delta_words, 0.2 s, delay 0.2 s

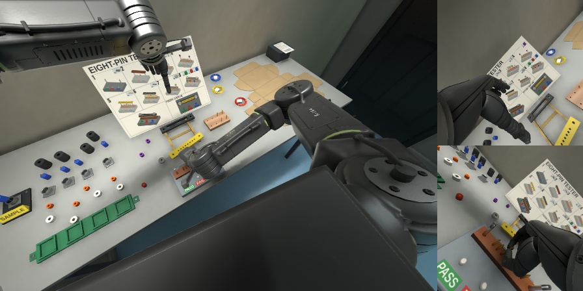R -115 569 254, -3 100 6, -69 -6 73, 0, tips 15 31 90, 16 44 92, 5 37 53, -8 35 47, -18 35 43. L -165 314 419, 0 100 0, 40 0 -91, 81, tips 13 10 103, 18 -89 104, 3 -90 105, -11 -90 102, -24 -88 86. Base. Camera 1435, 0 86 51, 100 0 0

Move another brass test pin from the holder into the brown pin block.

R left 1 down 3 away 2t501504498i501495497m500500500r500500500l500500500 L right 0 tipaway 0
